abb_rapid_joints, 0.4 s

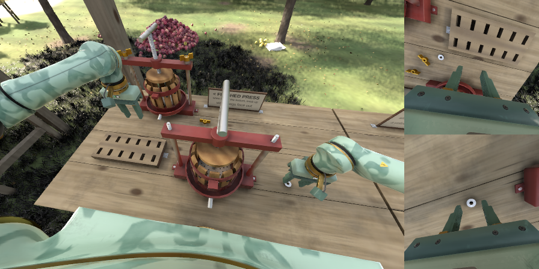R joints 59 69 -80 124 -142 92 35, 345 -299 855, -1 1 -100, 9 100 1, 46. L joints 73 59 -65 103 120 -118 -99, 471 331 980, 0 -1 -100, -1 100 -1, 42. Torso joints 342. Base. Head 9 54. Camera 137 11 1369, 58 9 -81, 15 -99 0
T_ROB_R: MoveAbsJ [58.7,68.6,-79.8,124.3,-141.8,91.6,35.0], vmax, fine, tool0;
T_ROB_R: g_MoveTo 45.7;
T_ROB_L: MoveAbsJ [73.2,59.4,-65.5,103.0,119.5,-118.0,-99.0], vmax, fine, tool0;
T_ROB_L: g_MoveTo 41.8;
Set_torso [342.4];
Set_base [0.0,0.0,0.0];
Set_head [8.7,53.9];

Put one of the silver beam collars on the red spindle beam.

T_ROB_R: MoveAbsJ [57.8,67.9,-80.0,122.7,-142.2,90.4,35.0], vmax, fine, tool0;
Set_head [8.6,54.0];
